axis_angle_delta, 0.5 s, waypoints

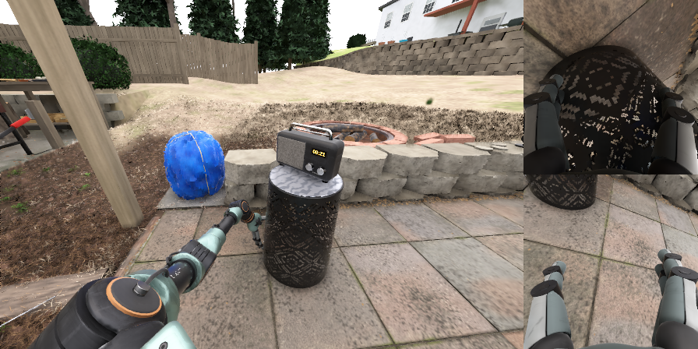R 503 -216 234, 64 49 -59, 75 -57 34, 126, tips 0 -75 146, 12 74 147, -12 74 147. L 642 466 107, 48 -30 -82, 87 22 43, 126, tips 0 79 143, 12 -74 146, -12 -76 146. Head 40 28. Camera 122 59 803, 68 57 -47, 64 -77 0

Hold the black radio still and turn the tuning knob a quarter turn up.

right position: 0.0 0.0 0.0; rotation: -0.13 -0.10 -0.99 0.1
left position: 0.1 -1.2 0.3; rotation: 0.04 -0.13 -0.99 3.2; gripper: 12.3; thumb: 0.0 -1.1 0.5; index: 0.0 0.0 0.0; middle: 0.0 0.4 0.2
